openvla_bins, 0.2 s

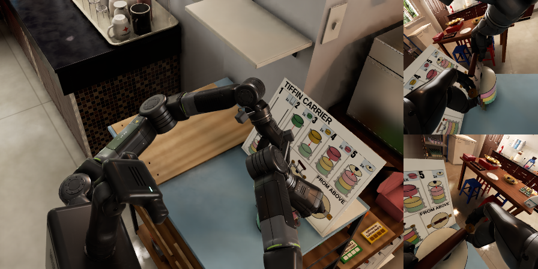R 270 180 1056, 13 46 88, 89 33 -31, 18, tips 14 30 124, 24 62 125, 6 64 126, -10 41 57, -22 41 51. L 190 93 1139, -14 85 51, -89 -33 31, 19, tips 15 -29 124, 24 -64 125, 6 -63 125, -10 -41 57, -21 -41 52. Base. Camera 1088, 1 -69 -73

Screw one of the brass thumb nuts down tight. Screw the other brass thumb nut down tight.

128 128 128 128 128 128 8 128 128 128 128 128 128 128 128 128 128 130 127 128 129 127 128 128 128 128 128 128 11 128 128 128 128 128 128 128 128 128 128 127 127 128 127 127 128 128 128
